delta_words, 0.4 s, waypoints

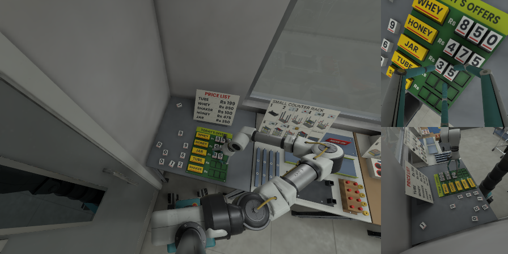R 186 1107 346, -23 97 5, 95 24 -22, 56, tips 0 -34 199, 30 17 199, -29 18 199. Base. Camera 1155, 0 89 46, 100 1 0

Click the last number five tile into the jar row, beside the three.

R left 8 down 14 near 21 tipnear 2 tipright 8 close 1t500500500i500500500m500500500 B500501500
